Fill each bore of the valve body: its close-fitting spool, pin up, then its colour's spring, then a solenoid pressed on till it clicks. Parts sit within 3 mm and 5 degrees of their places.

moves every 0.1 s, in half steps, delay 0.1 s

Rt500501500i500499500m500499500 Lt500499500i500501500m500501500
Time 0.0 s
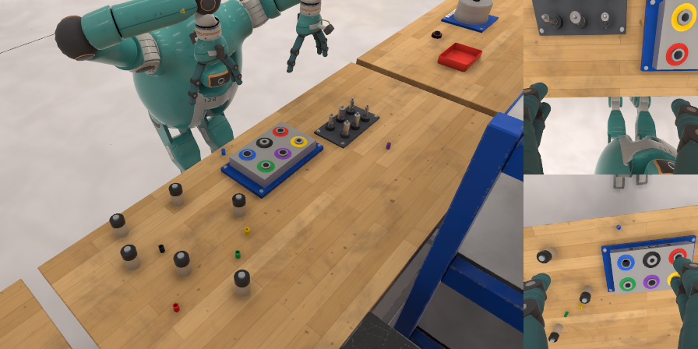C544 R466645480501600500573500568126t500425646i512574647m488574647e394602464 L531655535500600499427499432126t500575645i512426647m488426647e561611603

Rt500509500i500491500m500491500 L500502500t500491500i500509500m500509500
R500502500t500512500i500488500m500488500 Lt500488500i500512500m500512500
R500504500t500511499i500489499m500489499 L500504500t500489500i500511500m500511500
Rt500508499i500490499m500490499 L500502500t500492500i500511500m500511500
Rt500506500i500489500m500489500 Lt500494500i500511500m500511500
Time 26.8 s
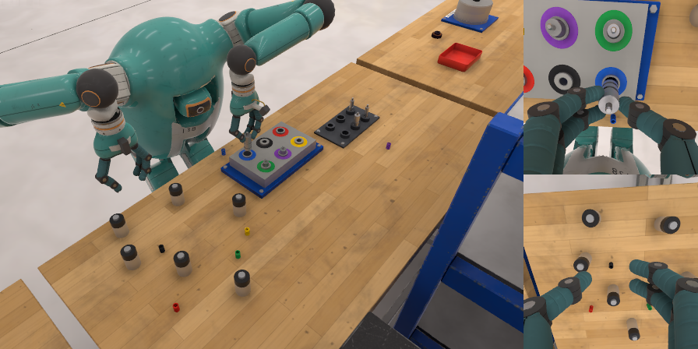C544 R421659409500600500569500573040t500471646i512528646m488528646e351621422 L484681474500600500431500427012t500515645i512485647m488488646e536616527

hold
hold
hold
L500510503501500501500
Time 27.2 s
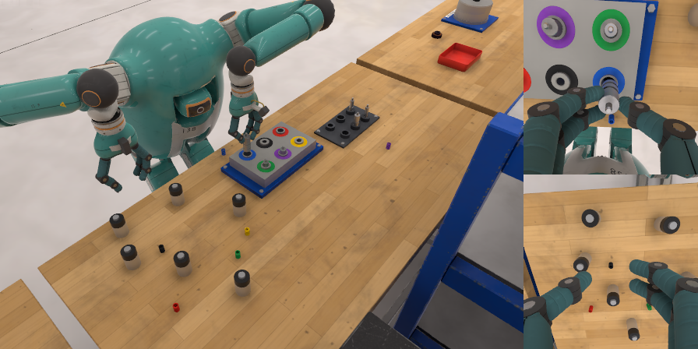C544 R421659409500600500569500573040t500471646i512528646m488528646e351621422 L484681474500600500431500427012t500515645i512485647m488488646e536616527

L500520503504500502500
L500520503
L500512500
L500510500
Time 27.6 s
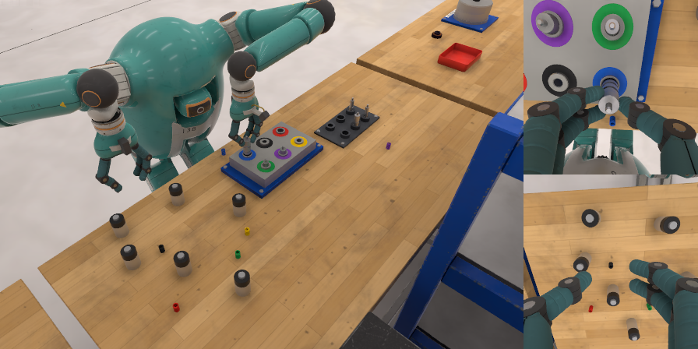C544 R421659409500600500569500573040t500471646i512528646m488528646e351621422 L484684474499600502431501427012t500515645i512485647m488488646e536618526

L500512500
hold
hold
hold
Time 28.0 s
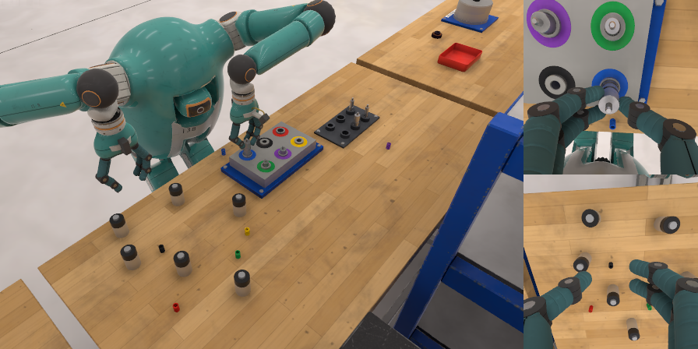C544 R421659409500600500569500573040t500471646i512528646m488528646e351621422 L484686474499600502431501427012t500515645i512485647m488488646e536619526

L500508500
L500520500
L500528500
L500528500
L499522501
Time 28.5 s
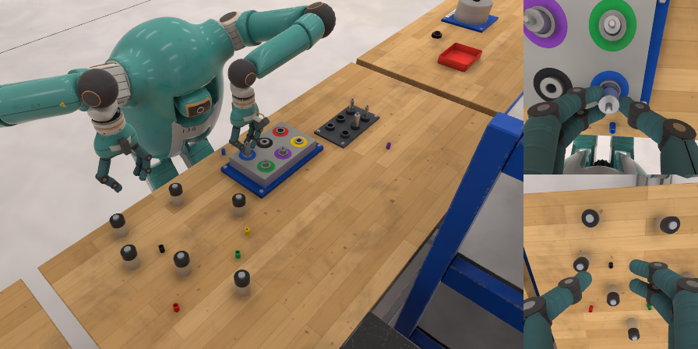C544 R421659409500600500569500573040t500471646i512528646m488528646e351621422 L484690474499600502431501427012t500515645i512485647m488488646e537621525

L500514500
L500506500t500488495i500512496m500507498
hold
hold
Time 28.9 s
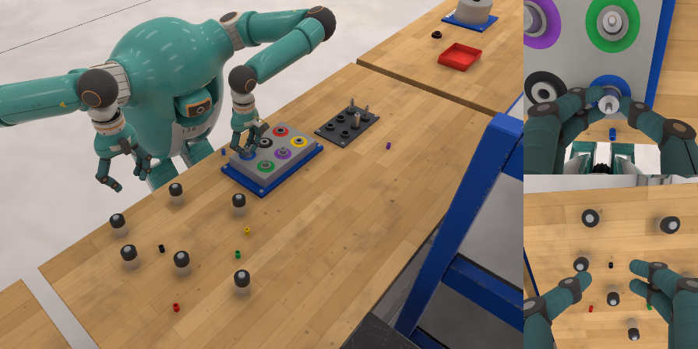C544 R421659409500600500569500573040t500471646i512528646m488528646e351621422 L484694474499600502431501427012t500515645i512485647m488488646e537623525

L500500500t500491496i500509496m500505498
L500502500t500497499i500503499m500502499
Lt500501500i500499500m500499500
Lt500502500i500498500m500498500
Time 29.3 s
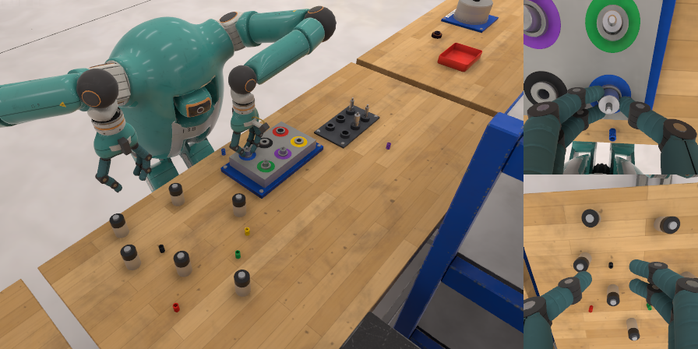C544 R421659409500600500569500573040t500471646i512528646m488528646e351621422 L483694474499600502431501427013t500516645i512485647m488487646e537623525

Lt500503500i500496500m500496500
Lt500504500i500495501m500496500
Lt500509500i500490500m500489500
L500496500i500492500
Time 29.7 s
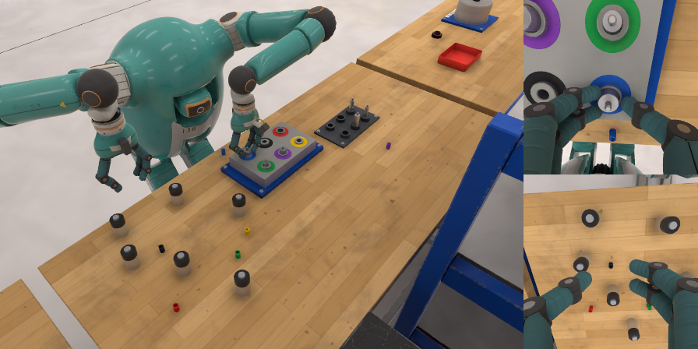C544 R421659409500600500569500573040t500471646i512528646m488528646e351621422 L483694474499600502431501427022t500521646i512481647m488483646e537623525

L500480500t500505500
L506462503i500498500
L532452517e513474537
L563450532e527474565
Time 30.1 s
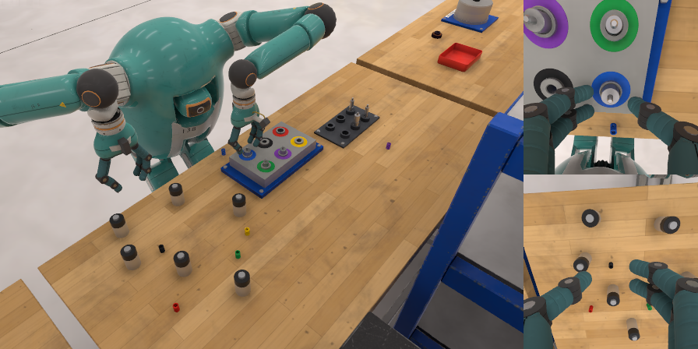C544 R421659409500600500569500573040t500471646i512528646m488528646e351621422 L485688475499600502431501427036t500527646i512474647m488474646e537621526

L586464543e539490584
L597484549e541502591
L600500552500500500500e538512593
L603502552e530512595
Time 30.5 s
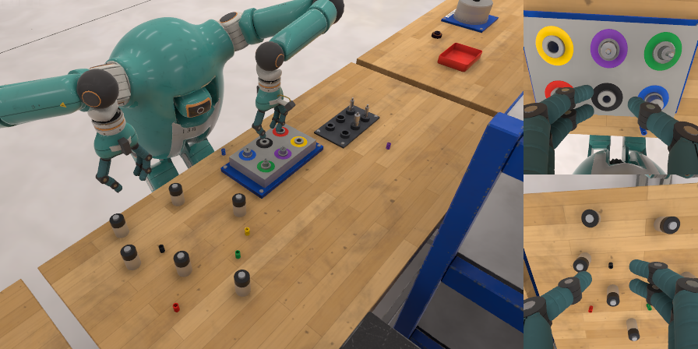C544 R421659409500600500569500573040t500471646i512528646m488528646e351621422 L503682484499600501431500427036t500527646i512474647m488474646e545618543

L603504552
L600506552
L600506552
L601504550
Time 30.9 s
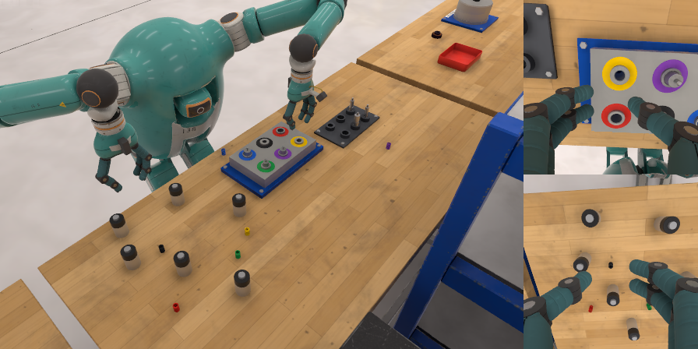C544 R421659409500600500569500573040t500471646i512528646m488528646e351621422 L525683495499600501431500427036t500527646i512474647m488474646e551622563

L601504550e500510571
L600504552e496506566
L600504552499500499500e494506561
L600506552e494510552
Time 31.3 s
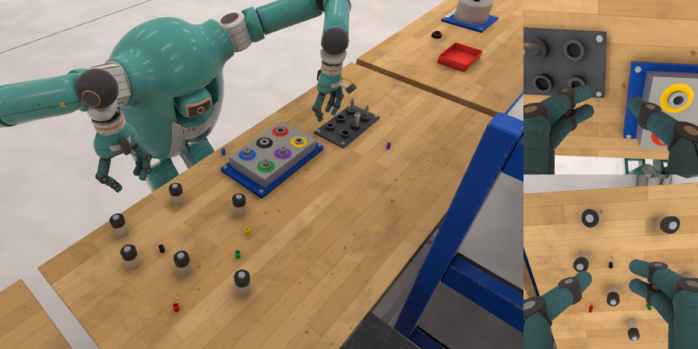C544 R421659409500600500569500573040t500471646i512528646m488528646e351621422 L548684506499600501431500427036t500527646i512474647m488474646e551624579

L599504550e494508538
L593504547
L572504537
L551504526
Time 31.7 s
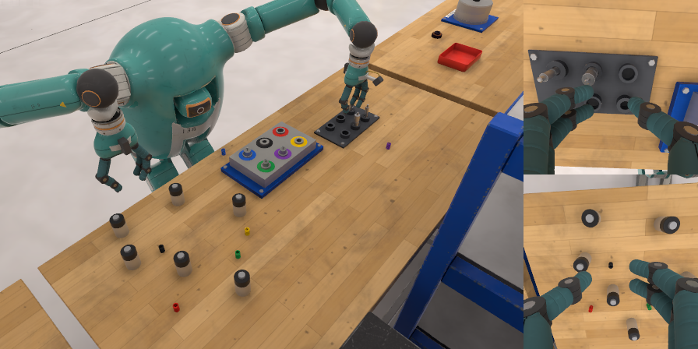C544 R421659409500600500569500573040t500471646i512528646m488528646e351621422 L568685516499600500432500427036t500527646i512474647m488474646e550626588

L528500512
hold
hold
hold
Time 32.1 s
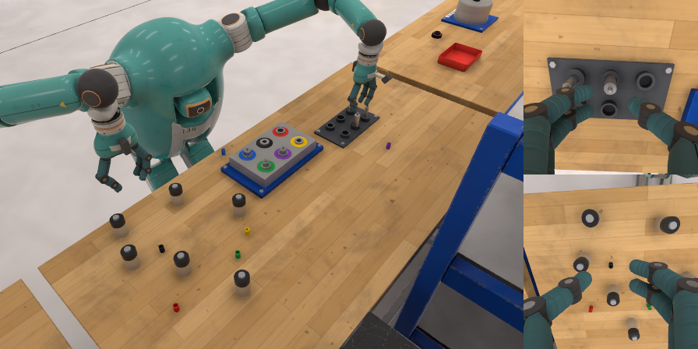C544 R421659409500600500569500573040t500471646i512528646m488528646e351621422 L573685519500600500431500427036t500527646i512474647m488474646e550627590

L497520500t500495500i500506500m500505500
L496540501
L497548503t500495500i500506500m500505500
L500542500t500498500i500501500m500501500
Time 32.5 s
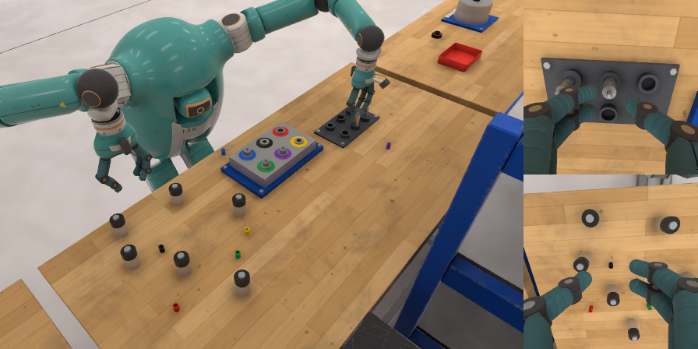C544 R421659409500600500569500573040t500471646i512528646m488528646e351621422 L573691519500600500431500427027t500523646i512478647m488478646e550628590

L500530500t500496499i500503499m500503500
L500518500t500498500i500502500
Lt500496499i500504499m500503499
Lt500499500i500501500m500501500
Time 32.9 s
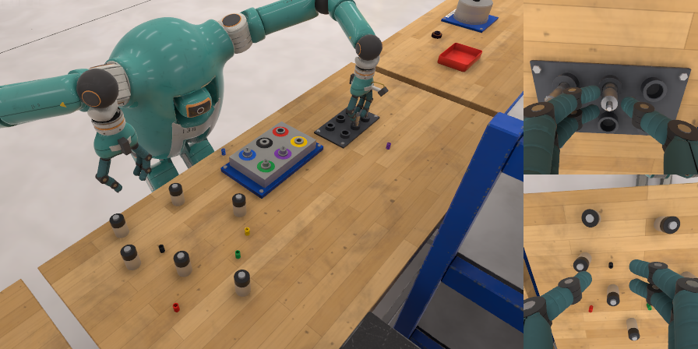C544 R421659409500600500569500573040t500471646i512528646m488528646e351621422 L573697519500600500431500427021t500520645i512481646m488481646e550630590

L500500500
hold
Lt500497500i500503500m500503500
Lt500496500i500504500m500504500
Lt500496500i500504500m500505500
Lt500496500i500504500m500504500
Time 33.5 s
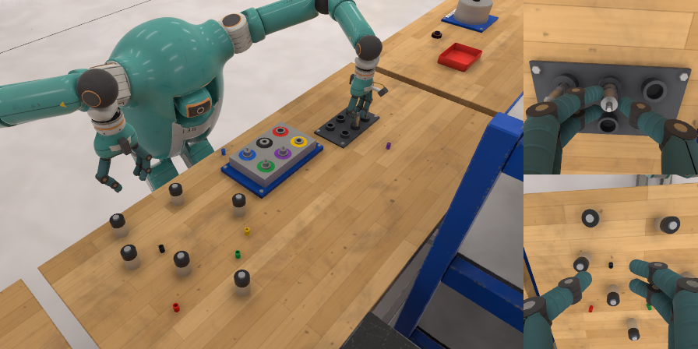C544 R421659409500600500569500573040t500471646i512528646m488528646e351621422 L573697519500600500431500427014t500516645i512485646m488484646e550630590

Lt500501500i500500501m500505500
Lm500505500
Lm500505500
Li500500499m500505500
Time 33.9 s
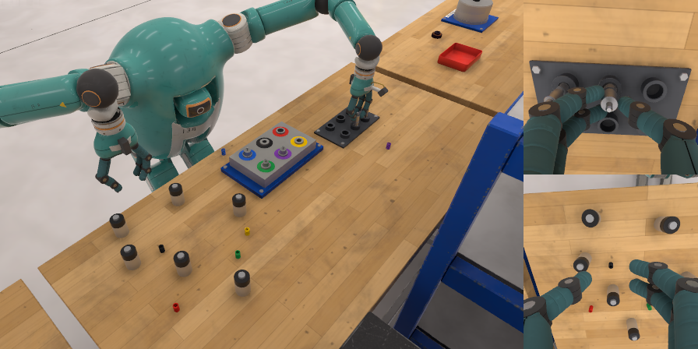C544 R421659409500600500569500573040t500471646i512528646m488528646e351621422 L573697519500600500431500427012t500516645i512485647m488490647e551630590

Lm500505500
Lt500499499i500503499m500501499
Lt500495498i500506498m500503498
Lt500494498
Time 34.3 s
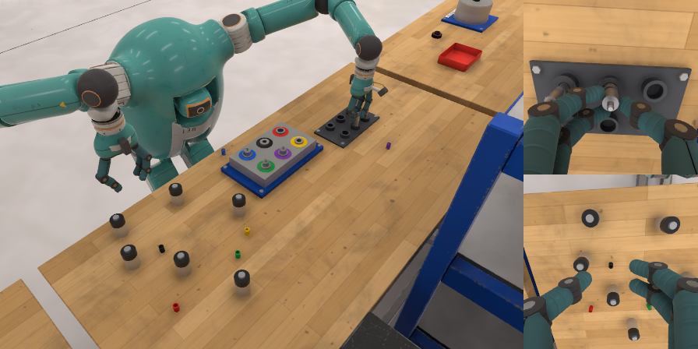C544 R421659409500600500569500573040t500471646i512528646m488528646e351621422 L573697519500600500431500427010t500516645i512486646m488493646e550630590

L500498500t500493498i500506498m500504498
L500484500t500493498i500507498m500504498
L494470497t500493497m500505498
L465468489t500493497i500508497
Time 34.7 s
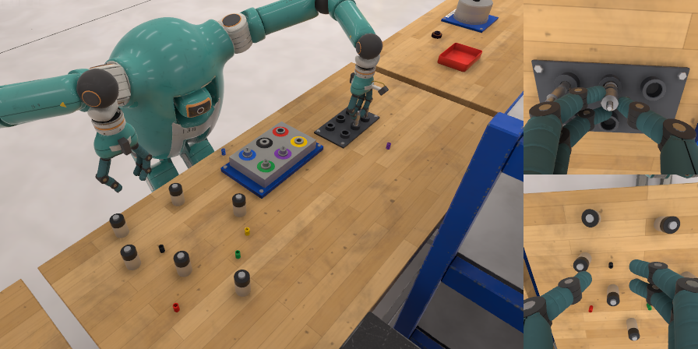C544 R421659409500600500569500573040t500471646i512528646m488528646e351621422 L573694519500600500431500427007t500514645i512487646m488494645e550630590

L433474481t500492497i500509497
L415476476t500491497i500511496e497484494
L408478474t500490496i500512496m500504499e498480489
L405480474500500500500
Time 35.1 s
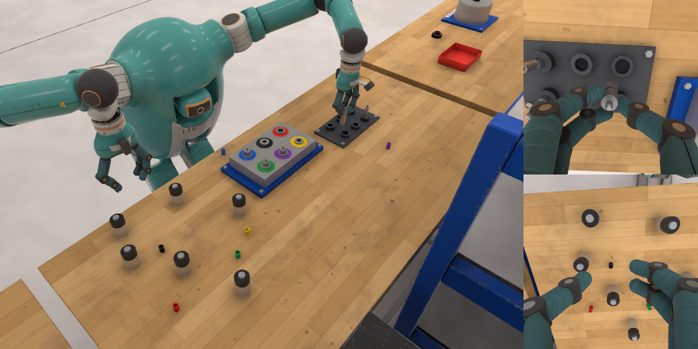C544 R421659409500600500569500573040t500471646i512528646m488528646e351621422 L558689515500600500431500427005t500514645i512487647m488496645e550627590

L405480474t500489495i500512495
L405478471t500489496i500513495m500504498
L405480471
L406480473
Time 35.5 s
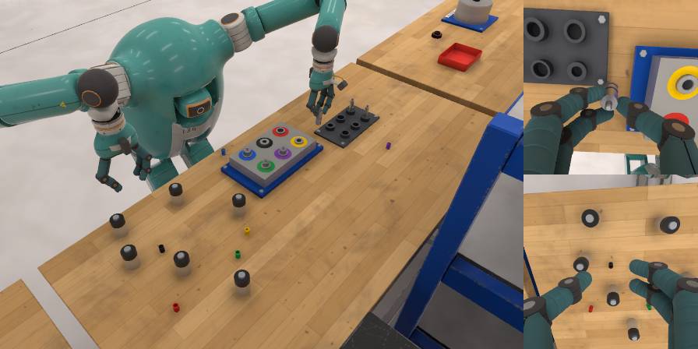C544 R421659409500600500569500573040t500471646i512528646m488528646e351621422 L537685509501600500431501427005t500513645i512487647m488497645e550624584

L406480473e501480448
L406482473e497474440
L413488474
L434498482
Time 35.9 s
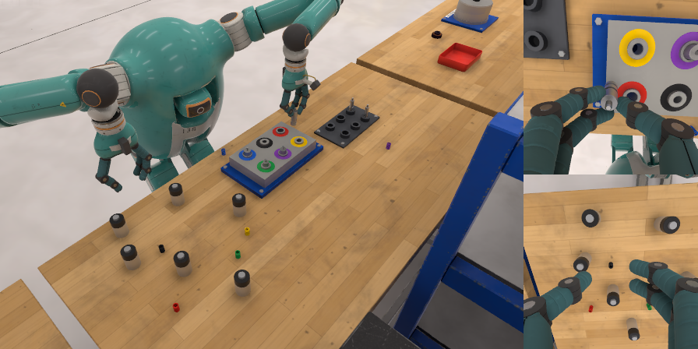C544 R421659409500600500569500573040t500471646i512528646m488528646e351621422 L517681504501600500431500427004t500513645i512487647m488497645e550620573

L457506489i500514494m500502499
L479506495
L493502498
hold
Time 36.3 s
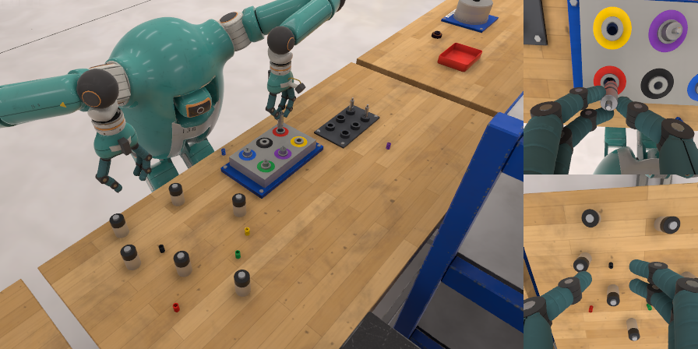C544 R421659409500600500569500573040t500471646i512528646m488528646e351621422 L509681502500600500431500427004t500513645i512487647m488496645e550619564

hold
L500508500502500496500
L499514501503500492500
L499516501502500493500
L500512500
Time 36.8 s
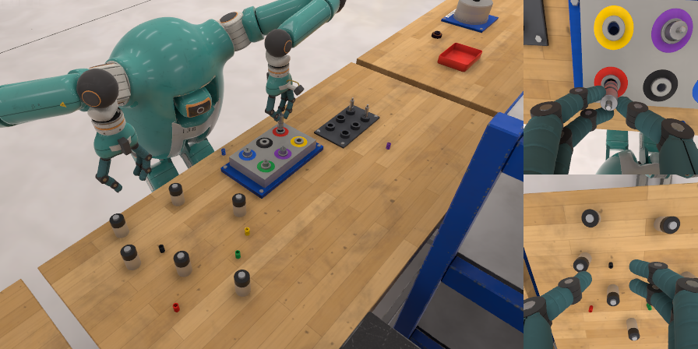C544 R421659409500600500569500573040t500471646i512528646m488528646e351621422 L509683502504600502431504427004t500513645i512487647m488496645e550619563

L500512500
L500512500
L499508501m500501500
hold
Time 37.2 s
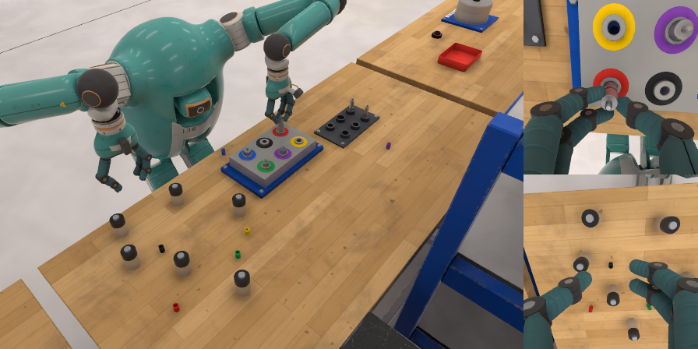C544 R421659409500600500569500573040t500471646i512528646m488528646e351621422 L509686502504600501432504427004t500513645i512487647m488496645e550620562

hold
hold
L501510499
L500520500i500515493
L500528500
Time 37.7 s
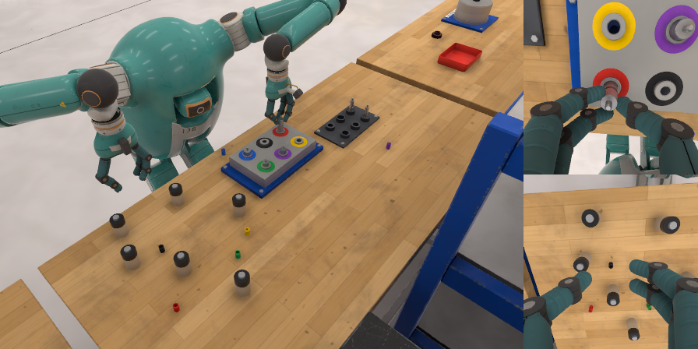C544 R421659409500600500569500573040t500471646i512528646m488528646e351621422 L509687502504600501432504427005t500513645i512487647m488496645e550620561

L499528499
L499522499
L500514500
Le497496497
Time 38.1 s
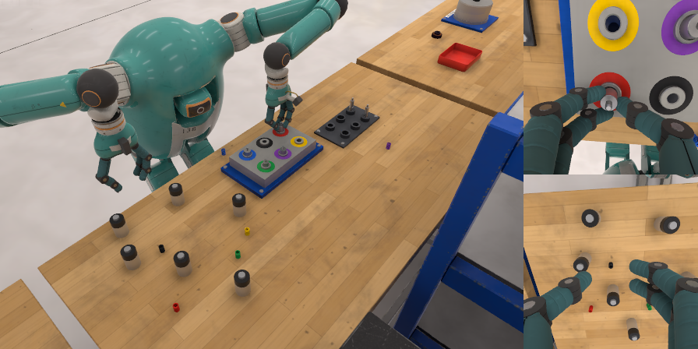C544 R421659409500600500569500573040t500471646i512528646m488528646e351621422 L509693502504600501432504427005t500513645i512487647m488496645e551623560

L500502500
hold
hold
L500500500t500495498i500508497m500501500
L500502500501500499500t500499500i500501500m500501500
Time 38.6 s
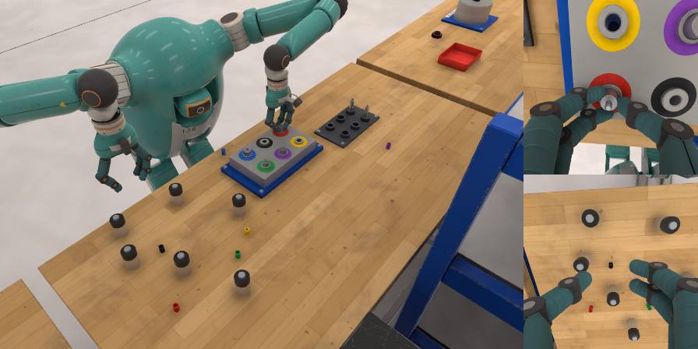C544 R421659409500600500569500573040t500471646i512528646m488528646e351621422 L509694502504600501432504427005t500513645i512487647m488496645e551623560

Lt500501500i500499500m500498500
L500500500500500500500t500503500i500497500m500497500
Lt500504500i500496500m500495500
Lt500508500i500492500m500486501
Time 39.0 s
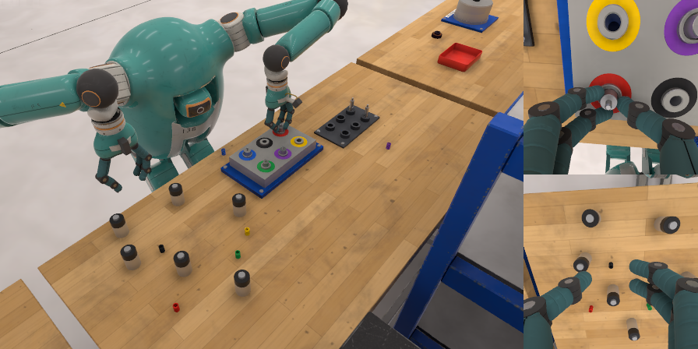C544 R421659409500600500569500573040t500471646i512528646m488528646e351621422 L509694502505600502432505427008t500515645i512484647m488495645e551623560

Lt500511500i500489499m500477500
L500498500t500508500i500492499m500482500
L500482500i500496500m500491500
L506464503m500498501
